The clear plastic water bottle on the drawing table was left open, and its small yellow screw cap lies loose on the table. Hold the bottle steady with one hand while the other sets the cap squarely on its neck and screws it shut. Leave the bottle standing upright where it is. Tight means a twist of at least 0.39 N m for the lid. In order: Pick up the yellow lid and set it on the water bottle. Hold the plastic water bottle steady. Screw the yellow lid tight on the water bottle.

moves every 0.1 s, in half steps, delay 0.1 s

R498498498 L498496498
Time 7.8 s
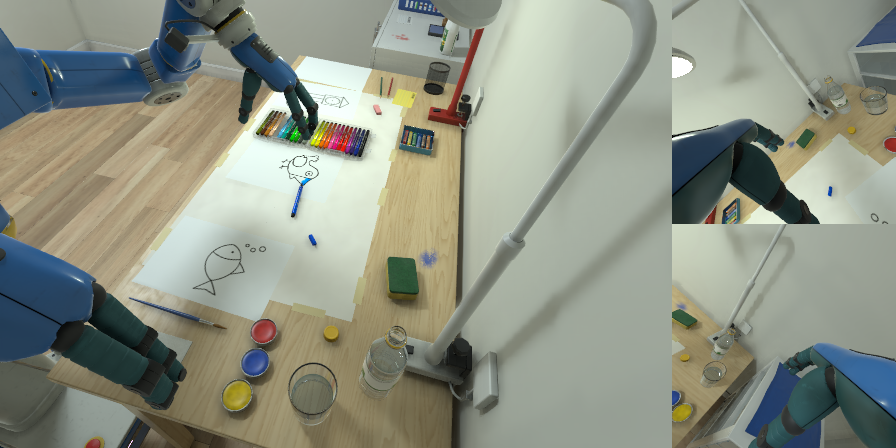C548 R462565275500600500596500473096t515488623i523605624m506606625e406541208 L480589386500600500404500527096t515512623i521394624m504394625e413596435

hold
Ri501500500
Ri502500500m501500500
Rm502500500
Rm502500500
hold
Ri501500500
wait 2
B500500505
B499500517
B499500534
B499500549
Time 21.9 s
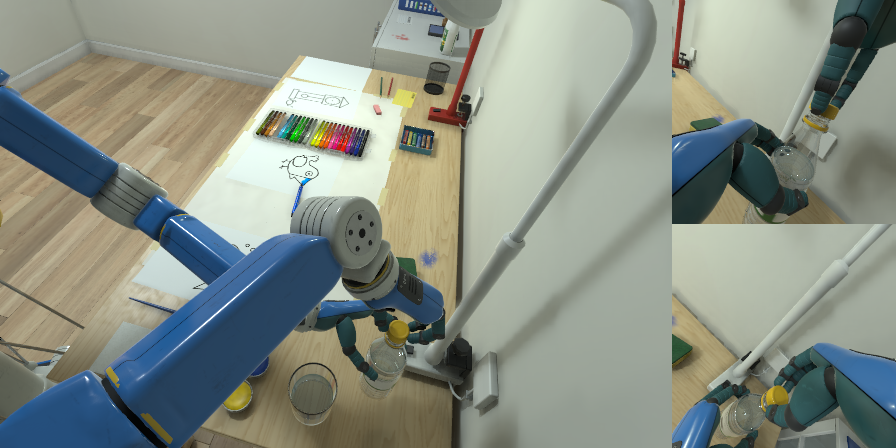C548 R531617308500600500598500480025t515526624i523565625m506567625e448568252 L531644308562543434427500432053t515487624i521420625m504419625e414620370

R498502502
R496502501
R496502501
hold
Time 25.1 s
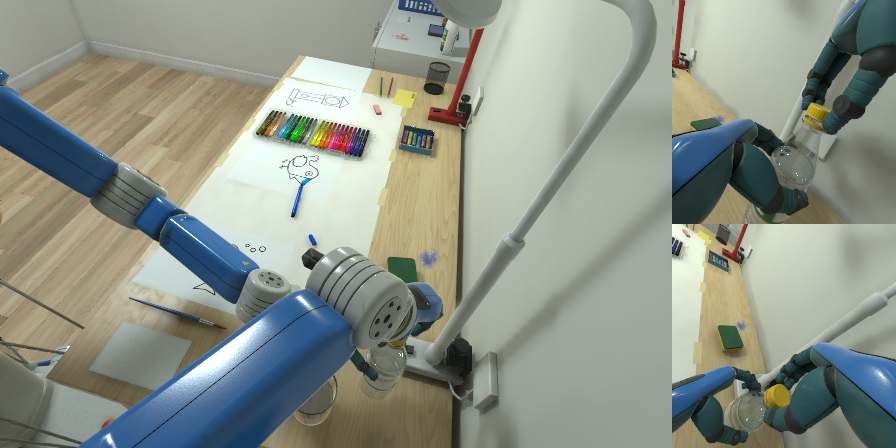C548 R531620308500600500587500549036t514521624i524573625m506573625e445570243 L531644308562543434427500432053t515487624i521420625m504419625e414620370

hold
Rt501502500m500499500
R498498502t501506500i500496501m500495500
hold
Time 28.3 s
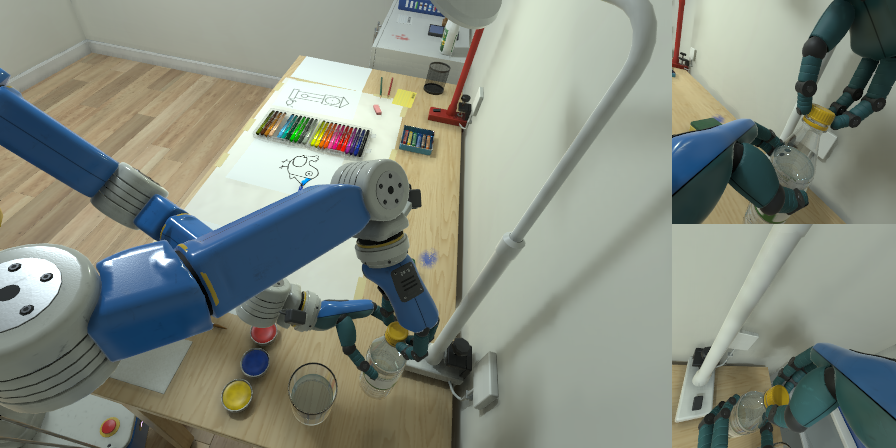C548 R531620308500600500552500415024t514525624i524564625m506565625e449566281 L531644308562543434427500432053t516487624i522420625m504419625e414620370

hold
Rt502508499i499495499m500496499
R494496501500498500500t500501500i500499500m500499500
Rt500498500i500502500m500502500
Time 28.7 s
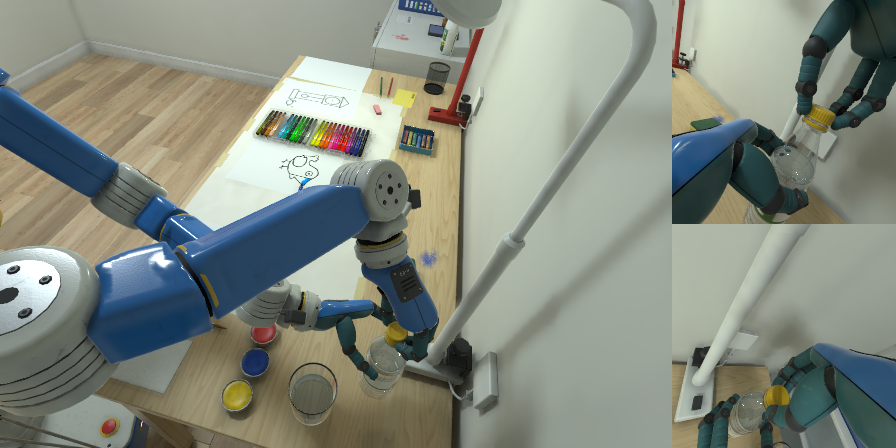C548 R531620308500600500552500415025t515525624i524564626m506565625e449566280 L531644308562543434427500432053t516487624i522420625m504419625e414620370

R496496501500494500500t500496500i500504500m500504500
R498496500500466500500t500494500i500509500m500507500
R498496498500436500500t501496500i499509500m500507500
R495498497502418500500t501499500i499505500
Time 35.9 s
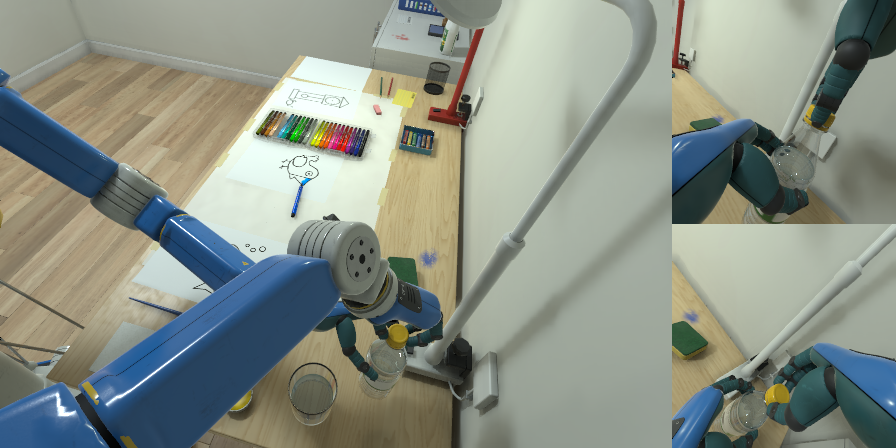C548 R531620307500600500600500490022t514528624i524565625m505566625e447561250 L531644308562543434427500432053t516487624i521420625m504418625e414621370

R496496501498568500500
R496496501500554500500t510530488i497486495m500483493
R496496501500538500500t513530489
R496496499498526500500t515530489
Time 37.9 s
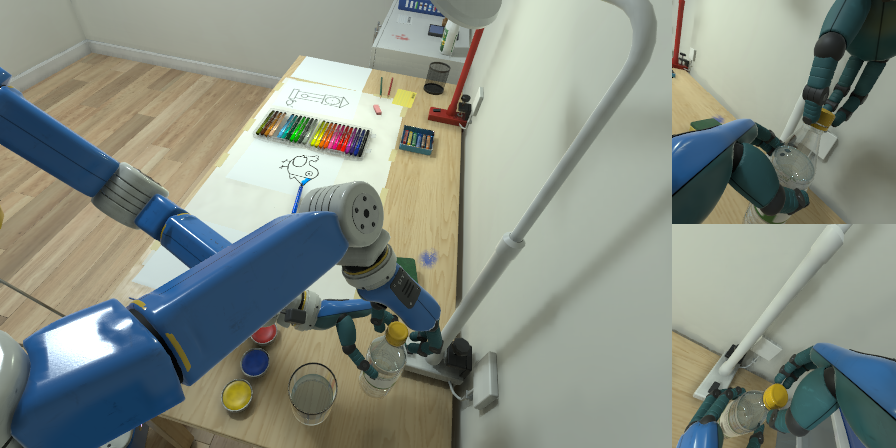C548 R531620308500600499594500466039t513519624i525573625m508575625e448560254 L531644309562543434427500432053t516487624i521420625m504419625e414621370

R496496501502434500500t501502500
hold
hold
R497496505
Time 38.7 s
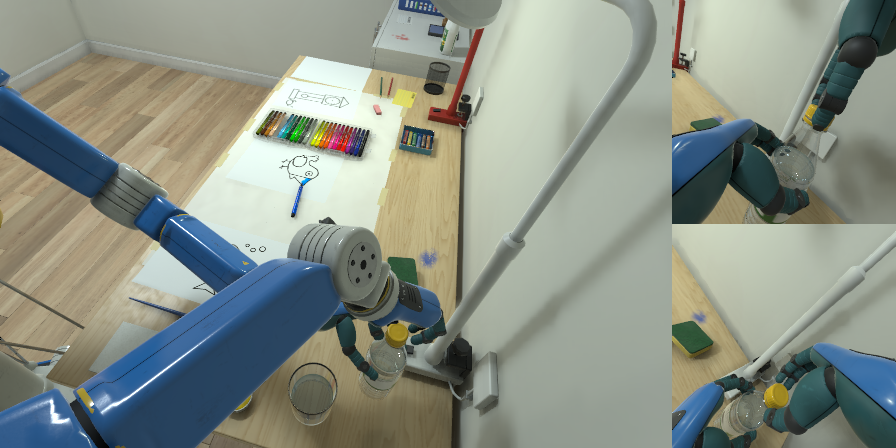C548 R531620308500600500600500504037t515521624i524572625m506573625e447560247 L531644308562543434427500432053t516487624i521420625m504419625e414621370

Rt500504500m500495500
Rt500504500i500496500m500495500
Rt500504500m500495500
R496496501500502500500t500499500i500496500m500499500
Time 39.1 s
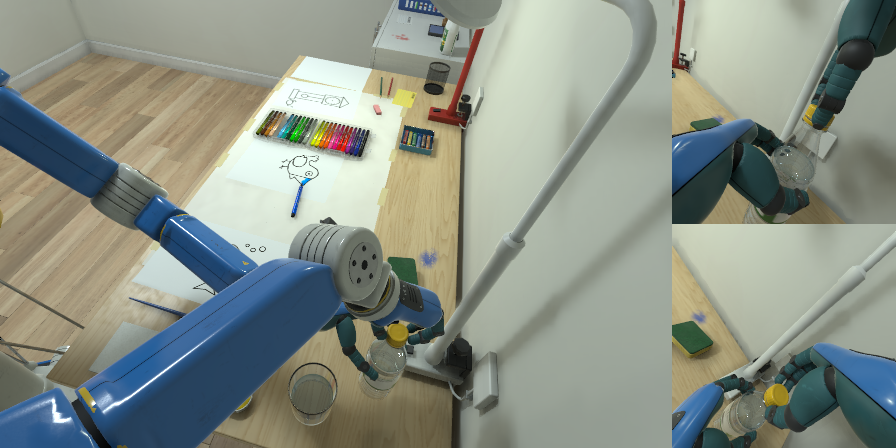C548 R531620308500600500600500504028t515525624i524568625m506567626e447560248 L531644308562543434427500432053t516487624i521420625m504419625e414621370

R496496501500506500500t501506499i500499500m500497499
R496496501500514500500t502519495i499493498m500491496
R496496501500534500500t503531489i498488496m499485494
R496496501500556500500t504533487i498485495m499483493
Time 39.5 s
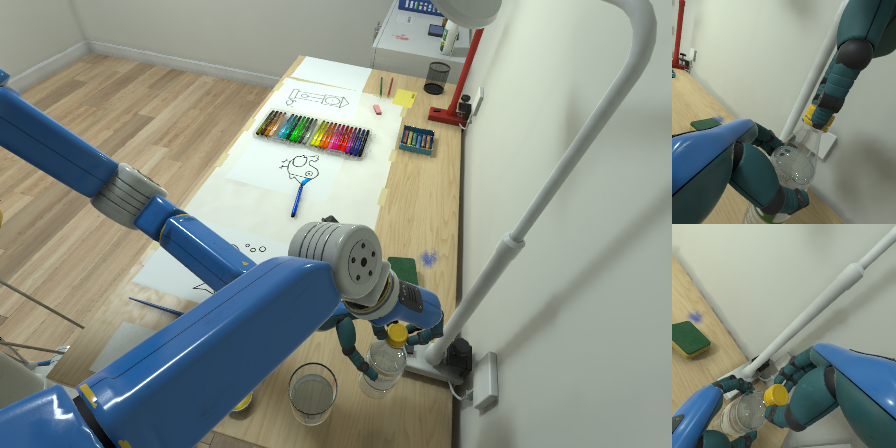C548 R531620307500600500600500498025t515526624i524566625m506566625e447560248 L531644308562543434427500432053t516487624i521420625m504419625e414621370

R496496501500566500500i497485495
R496496501498566500500m499482492
R496494501498554500500t510531488
R494494501498538500500t514531488m499481492
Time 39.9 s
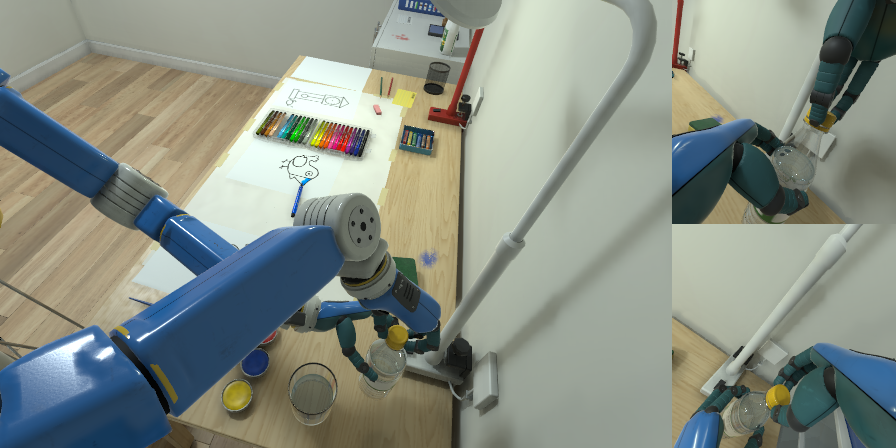C548 R531620307500600501588500452021t506529623i524563624m506567626e449560261 L531644308561542433426500432053t515488624i521420625m505419625e414621370

R496496499500526500500
R496496499500518500500t518532488i498489497
R496496499500514500500t519532487
R496496501500512500500
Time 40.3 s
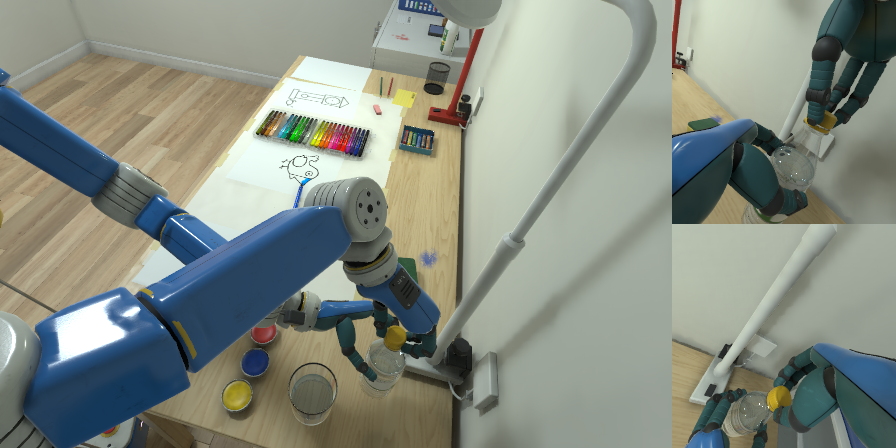C548 R531620307500600501579500439021t504529623i524562624m506567626e450560265 L531644308561542433426501433053t514487624i521420625m505419625e414621370

Rt521533487i498490496m499480491
hold
Rt522533487i497489496
Rt523533486
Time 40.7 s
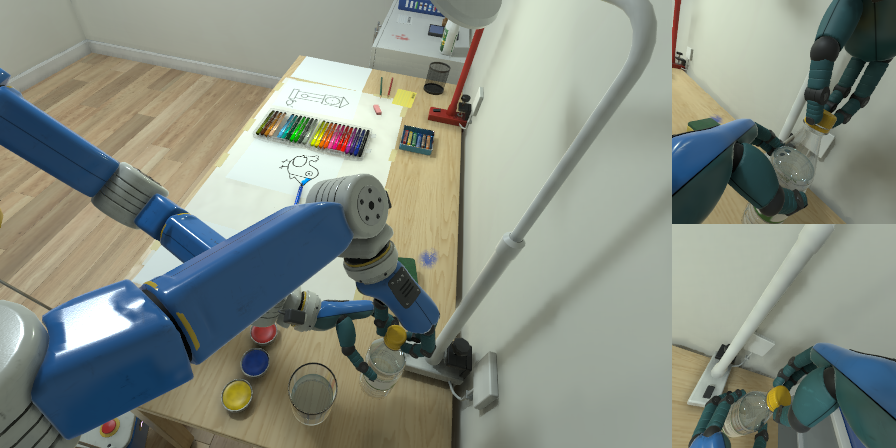C548 R531620308501600501577500436021t505529623i524562624m508567626e450561266 L531644308561542433426500433053t514487624i521420625m505419625e414620370

Rt517525492i498492497m498484494 Lt505473495i499516498m500509499
R496496499498498502500t506509498i499497499m499495498 Lt502491500i500505500m500503500
R496496499498494502500t499499500i500501500m500501500 Lt500501500i500499500m500499500
R496496501500496500500t499497500i500503500m500503500 Lt500503500i500497500m500497500
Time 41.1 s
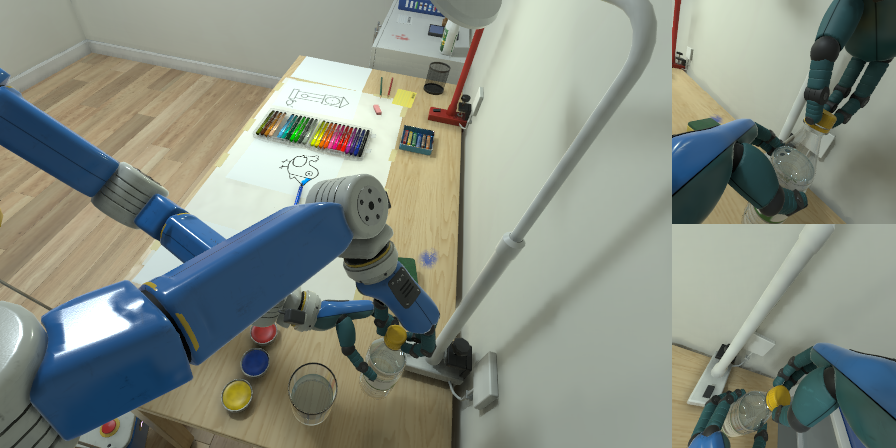C548 R531620307500600500578500438022t505528623i525563624m508567626e450560265 L531644308561542433426500433055t514489624i522420626m505418626e414620370

Rt500495500i500505500m500505500 Lt500503500i499495500m500495500
R496496501500500500500t506485500i501517500m500514499 Lt501514499i499483499m500484499
R496494501t508487500i500519500m499512499 Lt501517499m500487500
R494478501t508492501i499513501m499506500 Lt501512500i500490500
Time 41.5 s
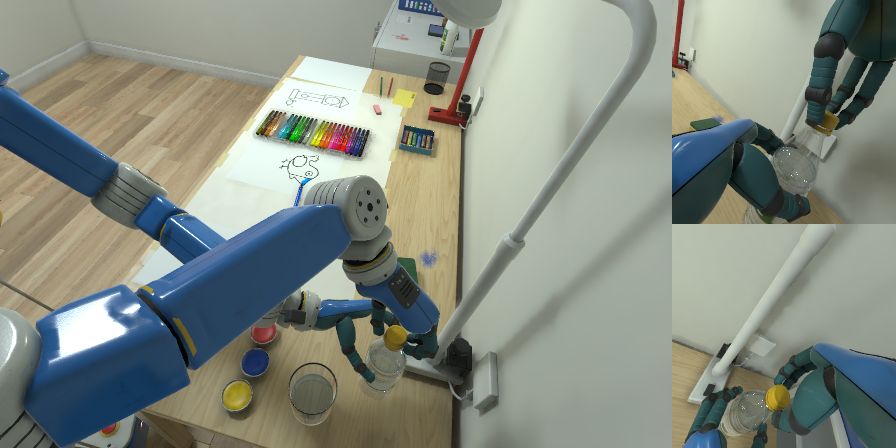C548 R531620307500600500579500439035t506522623i525569625m508574626e450560265 L531644308562543434427500432068t514495624i521413626m505412625e414621370

R490458500500496500500t505498501i499502501m499500500 Lt501502500
R474438495500490500500t503501501 Lm499500500
R459428490500486500500 L495494503
R448430486500482500500 L485486515
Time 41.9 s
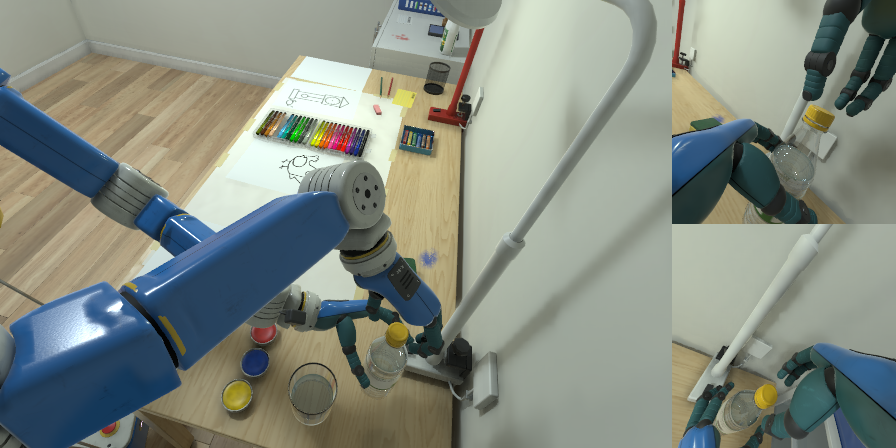C548 R528613307500600500581500442052t514514624i524580626m507580625e449556261 L531644308562542434427500432088t515505624i521402626m505403625e414621370

R442438485500480500500t501500500 L471478528e488518543
R445452489500480502500 L458468545t500499501
R451462491500482502500 L448458555
R460472492500484500500 L447454560e475516580
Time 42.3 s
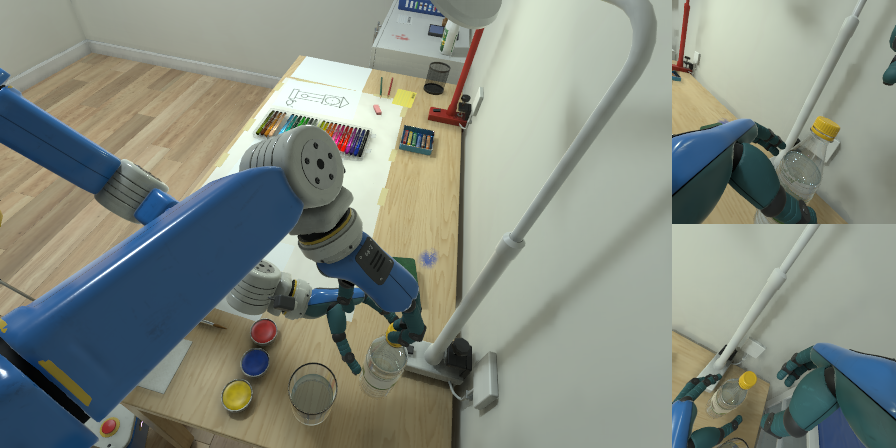C548 R518600304500600500588500453050t515514624i524579626m507580625e445548247 L526640314562543434427500431087t515504624i521403626m504403625e411624378

R468478494500488500500 L450454555e481506575
R481486498 L456458546e481504559
R492494500500498502500 L463462540
L472468532
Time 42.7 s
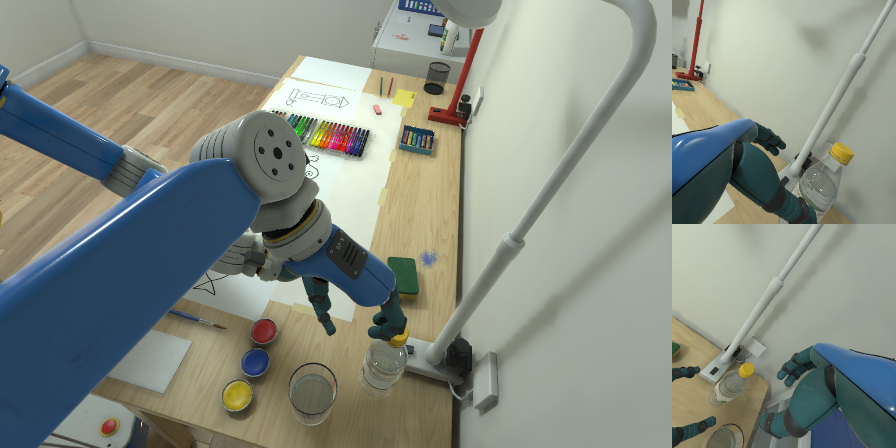C548 R511596302500600500592500461050t515514624i524579626m507580625e442545240 L514630326562542434427500432086t515504625i521403626m504403625e405628395

L478474523
L488484511
hold
hold
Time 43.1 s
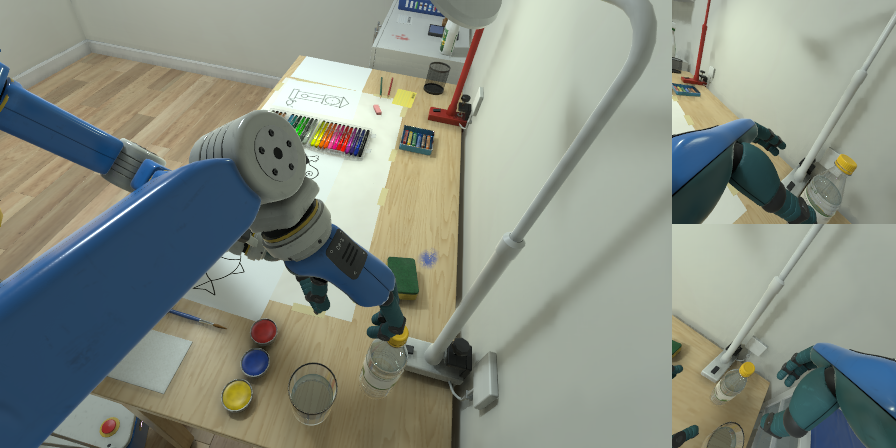C548 R511596302500600501592500461050t515514624i524579626m507580625e442545240 L511626330562543434427500432086t515503625i521403626m504403625e403628399

hold
L498496500
R500498502
hold
hold
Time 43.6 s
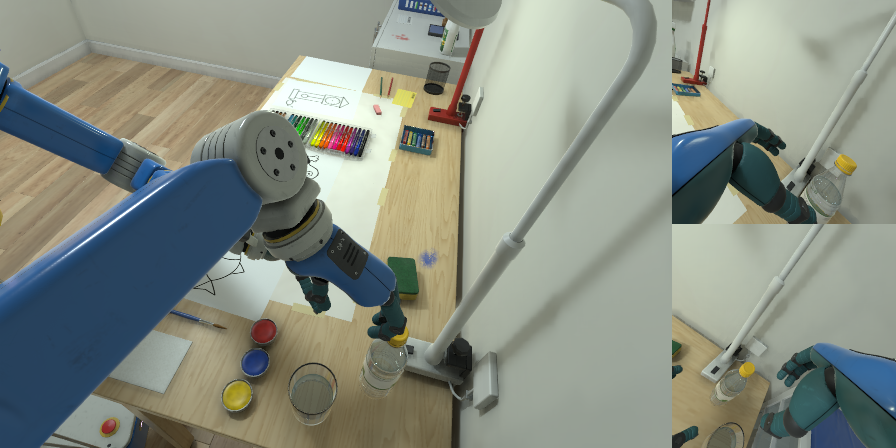C548 R511596302500600501592500461050t515514624i524579626m507580625e442545240 L511626330562542434427500432086t515503625i521403626m504403625e403628399

hold
hold
hold
hold
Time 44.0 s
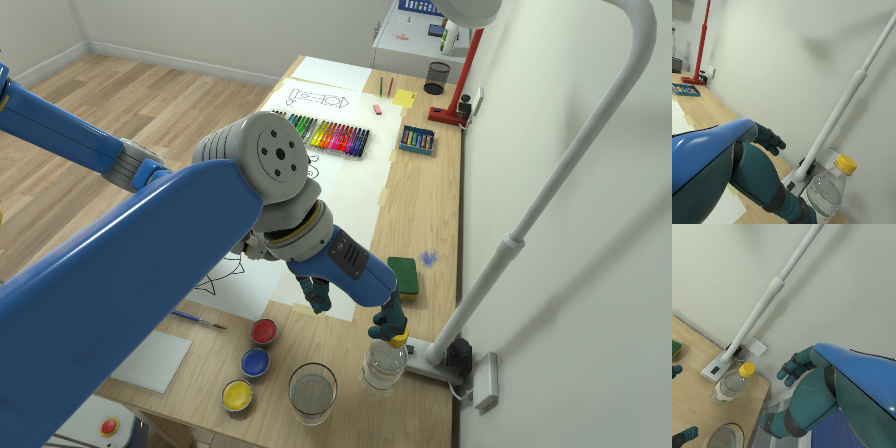C548 R511596302500600501592500461050t515514624i524579626m507580625e442545240 L511626330562542434427500432086t515503625i521403626m504403625e403628399

hold
hold
hold
hold
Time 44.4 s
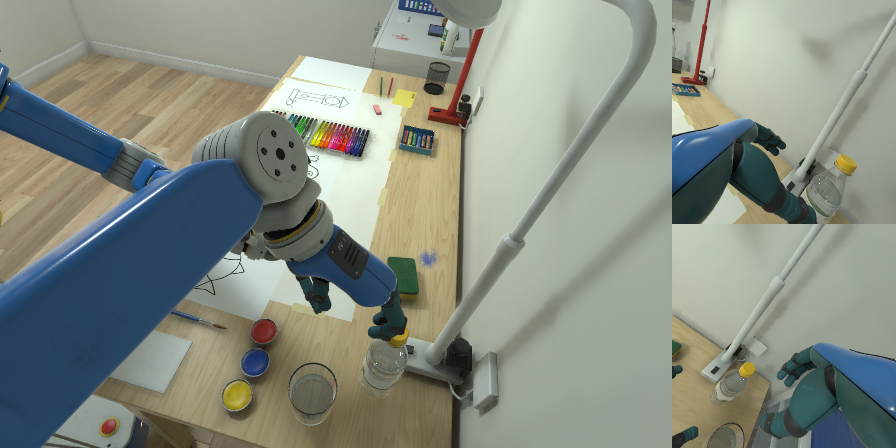C548 R511596302500600501592500461050t515514624i524579626m507580625e442545240 L511626330562542434427500432086t515503625i521403626m504403625e403628399

done
